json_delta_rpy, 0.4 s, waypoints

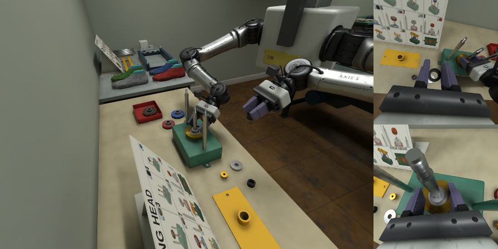R 573 -3 120, 83 16 -54, 20 -98 1, 52. L 497 192 264, 82 -17 -54, -20 -98 0, 27. Base. Camera 907 492 572, -40 -69 -60, -85 52 -4

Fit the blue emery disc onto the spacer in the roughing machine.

{"right": {"position": {"x": -79.7, "y": -87.7, "z": 5.9}, "rotation": {"roll": 0.0, "pitch": -0.1, "yaw": -4.4}}, "left": {"position": {"x": 34.5, "y": -80.2, "z": -5.4}, "grip": 0.00}, "base": {"forward": 0.0, "left": 0.1, "turn_left": 0.0}}
